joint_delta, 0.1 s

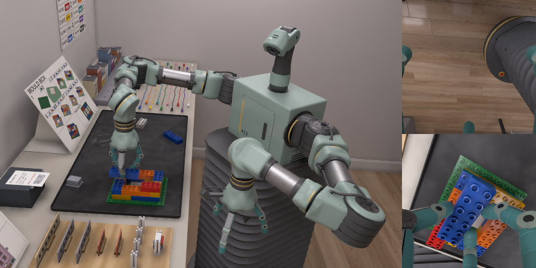R joints 100 36 -96 102 -116 105 -22, 501 -164 113, 2 2 -100, -58 -81 -2, 36, tips 0 -30 147, 21 13 145, -20 13 145. L joints 92 57 -77 130 -124 125 -61, 373 258 133, 0 0 -100, 0 -100 0, 142, tips 0 82 147, 71 -41 147, -71 -41 147. Torso joints 257. Base. Camera 926 828 843, -52 -71 -48, -83 55 8

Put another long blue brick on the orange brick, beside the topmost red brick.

R485485501500497485498485t500510496i499493498m499495499 L500500500500500500500500 B500500500
